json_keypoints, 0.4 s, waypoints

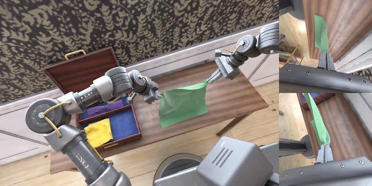R 467 -215 222, 0 53 -85, 98 -16 -10, 2. L 467 55 229, 0 -50 -87, 100 0 1, 2. Base. Camera 128 145 883, 51 -1 -86, -26 -95 -15
{"right": {"points": [466.7, -278.4, 323.3, 456.1, -213.2, 222.6, 477.6, -216.6, 220.5]}, "left": {"points": [466.9, 114.7, 333.0, 478.3, 54.7, 229.1, 456.3, 54.7, 229.0]}, "base": [0.0, 0.0, 0.000]}

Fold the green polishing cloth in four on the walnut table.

{"right": {"points": [501.9, -279.2, 289.9, 491.8, -213.9, 189.2, 513.4, -217.3, 187.2]}, "left": {"points": [502.7, 114.1, 299.4, 514.7, 53.9, 195.6, 492.5, 54.0, 195.4]}}
